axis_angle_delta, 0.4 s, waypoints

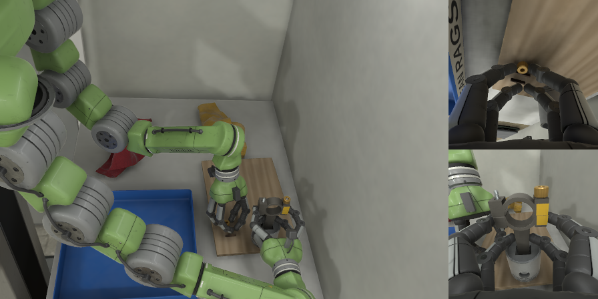R 587 -129 121, 6 99 -9, 100 -6 -5, 68, tips 18 -45 147, 18 39 146, -18 16 145, -18 -19 147. L 497 -84 33, 11 -29 -95, 93 36 0, 15, tips 18 14 147, 18 -17 146, -18 -8 147, -18 9 147. Base. Camera 275 -760 1011, 18 69 -71, 98 -15 10

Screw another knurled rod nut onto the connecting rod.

right position: 0.0 0.0 -0.4; rotation: -0.98 -0.07 0.20 0.2; gripper: 5.3; thumb: 0.0 1.3 -0.1; index: 0.5 -1.5 -0.2; middle: 0.6 -1.5 -0.6; ring: 0.4 1.6 -0.5
left position: 0.0 0.0 -0.1; rotation: -0.77 0.64 0.02 0.1; gripper: 0.0; thumb: 0.0 -0.9 -0.3; index: 0.0 1.2 -0.4; middle: 0.0 1.3 -0.6; ring: 0.0 -1.3 -0.6
